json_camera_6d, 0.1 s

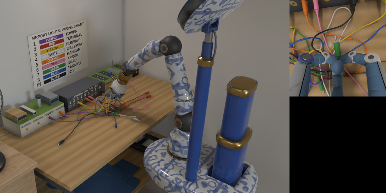R -176 15 1917, -37 64 67, 90 8 42, 11, tips 0 -8 131, 10 7 131, 18 -11 96. Base. Camera 960, 4 -89 -46
{"arm": {"position": [-0.176, 0.015, 1.917], "rotation": [-0.216, -0.763, 0.610, 0.902, 0.084, 0.424], "gripper": 0.011, "thumb": [0.000, -0.008, 0.131], "index": [0.010, 0.007, 0.131], "middle": [0.018, -0.011, 0.096]}, "base": [0.000, 0.000, 0.000]}

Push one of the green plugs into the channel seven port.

{"arm": {"position": [-0.222, 0.006, 1.946], "rotation": [-0.275, -0.788, 0.551, 0.854, 0.064, 0.516], "gripper": 0.007, "thumb": [0.000, -0.005, 0.129], "index": [0.008, 0.004, 0.129], "middle": [0.018, -0.011, 0.095]}, "base": [0.000, 0.000, 0.000]}
